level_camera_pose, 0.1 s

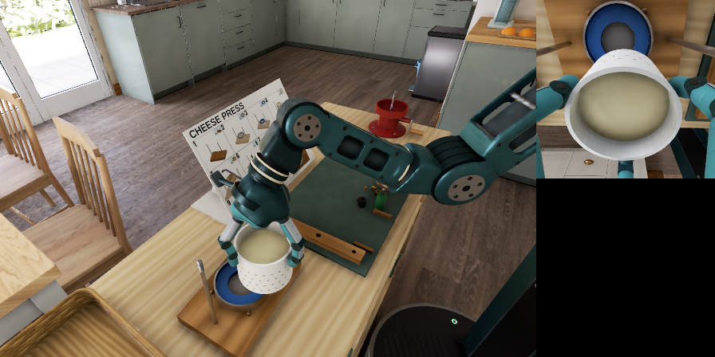R -20 441 367, 1 100 0, 90 -1 45, 99, tips 0 -60 153, 49 28 153, -50 29 153. Base. Camera 626, -2 61 79, 100 3 0
R495610342501600500590499545099t500500500i500500500m500500500 B500500500

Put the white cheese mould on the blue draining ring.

R487611344500600500589500547084t500516499i473486495m527485495
